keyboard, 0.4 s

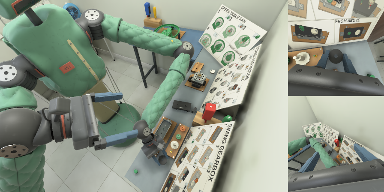R -106 300 160, 81 47 34, 39 0 -92, 110. L -46 769 125, 35 79 -50, -82 0 -57, 42. Camera 824, -15 81 56, 98 18 0

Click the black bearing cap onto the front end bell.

L> d30 r54 w53 q4 x9
